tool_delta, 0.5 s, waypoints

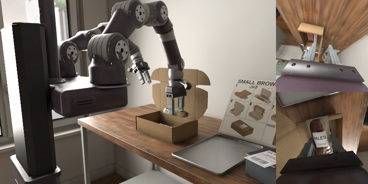R 176 281 1096, 0 100 -1, -79 -1 -62, 55. L 44 171 1406, 30 85 -44, 79 4 62, 38. Base. Camera 411, 0 16 99, 100 3 0

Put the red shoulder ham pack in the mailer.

R421503502500499500497 L501500500
